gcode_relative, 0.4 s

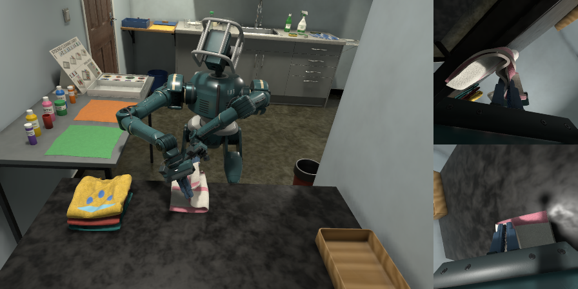R 617 -105 819, 38 44 -82, 1 -88 -47, 6. L 435 -90 797, 97 0 -23, 17 62 76, 8. Base. Camera 1429 -74 1540, -85 6 -52, 2 100 8

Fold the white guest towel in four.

T1 G91 G1 X2.0 Y-13.5 Z-10.4 A3.3 B-0.4 C0.0 S7.5
T2 G91 G1 X-0.1 Y-10.7 Z-4.3 A12.7 B2.2 C-3.0 S4.3
